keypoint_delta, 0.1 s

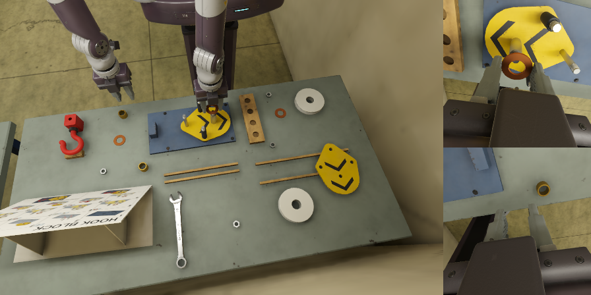R -322 668 478, 1 100 1, -99 1 -16, 32. L -35 694 451, -1 100 0, -98 -1 -18, 42. Base. Camera 816, 0 92 40, 100 0 0

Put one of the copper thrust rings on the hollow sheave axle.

R500500500499500500499500500 L501507500510500502490499499
